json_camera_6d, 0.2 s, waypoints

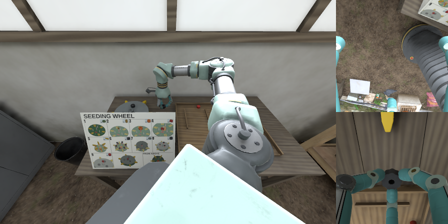R -32 -46 759, 0 70 72, 51 -62 60, 26, tips 0 -21 146, 17 10 146, -19 11 146. L -484 108 221, 0 69 72, 64 -55 53, 142, tips 0 82 147, 71 -41 147, -71 -41 147. Base. Head -50 46. Camera 1444, 0 -69 -72
{"right": {"position": [-0.032, -0.046, 0.759], "rotation": [-0.859, -0.368, 0.356, 0.512, -0.617, 0.597], "gripper": 0.026, "thumb": [0.000, -0.021, 0.146], "index": [0.017, 0.010, 0.146], "middle": [-0.019, 0.011, 0.146]}, "left": {"position": [-0.484, 0.108, 0.221], "rotation": [-0.766, -0.464, 0.445, 0.643, -0.551, 0.532], "gripper": 0.142, "thumb": [0.000, 0.082, 0.147], "index": [0.071, -0.041, 0.147], "middle": [-0.071, -0.041, 0.147]}, "base": [0.000, 0.000, 0.000], "head": [-0.873, 0.802]}

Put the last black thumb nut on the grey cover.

{"right": {"position": [-0.116, -0.039, 0.741], "rotation": [-0.981, -0.146, 0.131, 0.196, -0.702, 0.684], "gripper": 0.011, "thumb": [0.000, -0.014, 0.144], "index": [0.007, 0.004, 0.141], "middle": [-0.008, 0.005, 0.141]}, "left": {"position": [-0.484, 0.108, 0.221], "rotation": [-0.766, -0.464, 0.444, 0.643, -0.552, 0.532], "gripper": 0.142, "thumb": [0.000, 0.082, 0.147], "index": [0.071, -0.041, 0.147], "middle": [-0.071, -0.041, 0.147]}, "base": [0.000, 0.000, 0.000], "head": [-0.873, 0.802]}
